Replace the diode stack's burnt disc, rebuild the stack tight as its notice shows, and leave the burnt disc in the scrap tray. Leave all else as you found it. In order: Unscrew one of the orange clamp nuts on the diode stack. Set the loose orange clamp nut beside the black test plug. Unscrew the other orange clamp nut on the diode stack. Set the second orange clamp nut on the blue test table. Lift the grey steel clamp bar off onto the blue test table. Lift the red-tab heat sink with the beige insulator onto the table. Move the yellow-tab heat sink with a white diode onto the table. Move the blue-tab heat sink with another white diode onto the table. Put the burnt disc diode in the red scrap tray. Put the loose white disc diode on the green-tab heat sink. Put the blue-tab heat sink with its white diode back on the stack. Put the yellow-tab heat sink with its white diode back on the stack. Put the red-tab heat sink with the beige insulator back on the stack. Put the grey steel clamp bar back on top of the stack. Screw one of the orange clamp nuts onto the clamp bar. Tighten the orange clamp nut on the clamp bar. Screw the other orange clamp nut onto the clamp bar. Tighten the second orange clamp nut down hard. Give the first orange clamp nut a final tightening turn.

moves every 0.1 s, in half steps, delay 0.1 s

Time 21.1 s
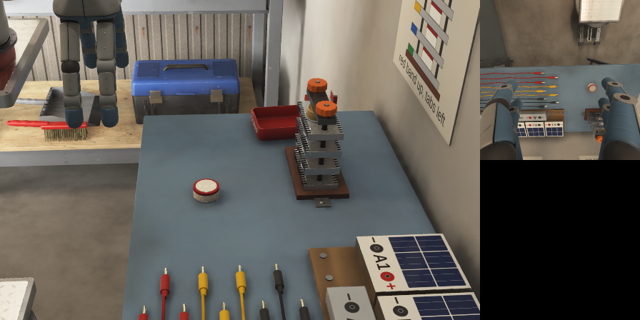C533 R461584416499600501493499600126t518426647i518574647m482574647r482426647e409472479

hold
R509502505500516500500t500504500i500496500m500496500r500504500
R522504514500538500500t500507500i500493500m500493500r500507500
R538508526500566500500t500510500i500490500m500490500r500510500
R549510535500592500500t500510500i500490500m500490500r500510500
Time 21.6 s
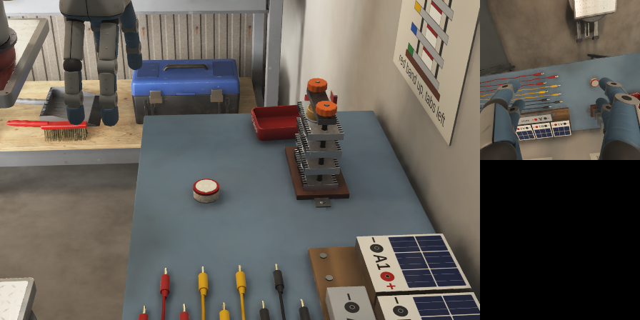C533 R464585418499600500511500599120t518432647i518568647m482568647r482432647e410473479

R558514540502606499500t500509500i500490500m500490500r500510500
R561514542501612497500t500507500i500490500m500490500r500510500
R562514544499614498500t500505500i500489500m500489500r500511500
R560512545500616500500t500505500i500489500m500489500r500511500
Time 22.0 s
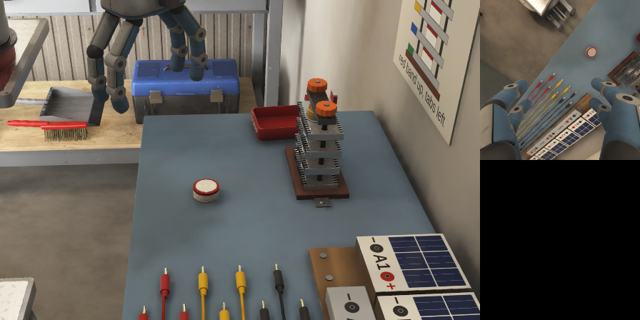C533 R476587427500600500577500564097t518443647i518556647m482556647r482444647e416474480

R561514542502616499500t500506500i500489500m500489500r500511500
R560514541501614497500t500507500i500489500m500489500r500511500
R561514542501614497500t500508500i500489500m500489500r500511500
R561514542502614499500t500508500i500489500m500489500r500511500
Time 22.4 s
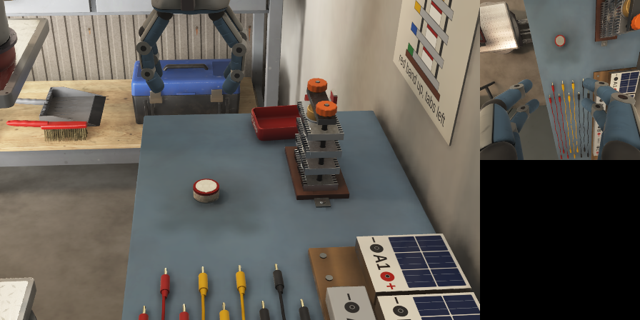C533 R488590436500600500599500487076t518450647i518542647m482543647r482457647e422476482

R561514542502616499500t500509500i500488500m500488500r500512500
R559514543502616499500t500509500i500495500m500495500r500505500
R561514542502614499500t500509500i500495500m500495500r500505500
R561516542500614500500t500509500
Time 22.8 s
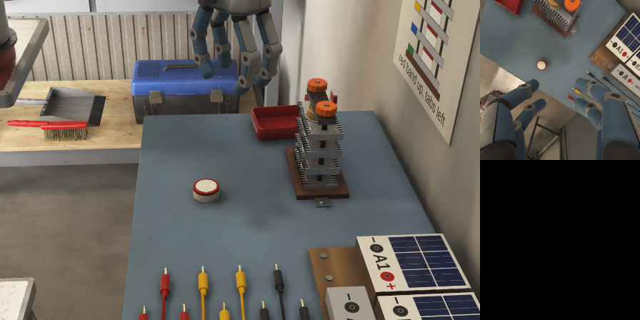C533 R501593445500600500558500418055t518461647i518532647m482532647r482468647e430479483

R561516542500614500500t500505500
R559514543499616498500t500506500
R558514542501616497500t500504499i500494499m500494499r500506499
R561516542502614499500t500507498i500489497m500489497r500511497
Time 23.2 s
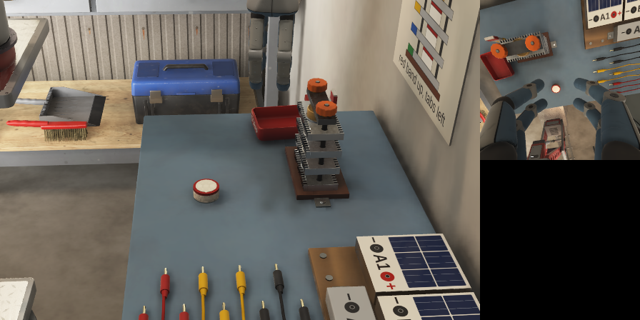C533 R514596454500600499479499402044t518469647i518530647m482530647r482470647e439483486

R561518542502614499500t500501500i500500499m500500499r500500499
R561518542500614500500i500504500m500504500r500496500
R558516540500612500500
R558518540502608499500i500503501m500503501r500497501
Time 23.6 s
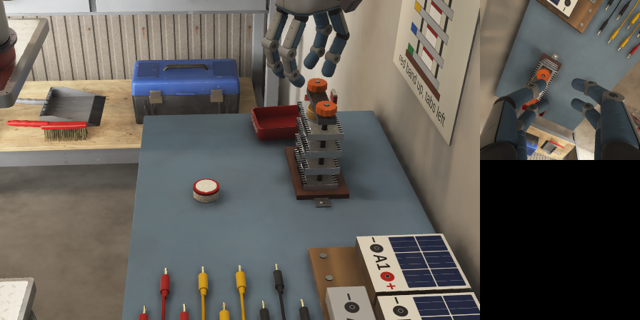C533 R526600462499600500414499448040t518472647i518527646m482527646r482473646e448489488

R545518532501592497500
R532518523499568498500
R517510512500540500500
hold
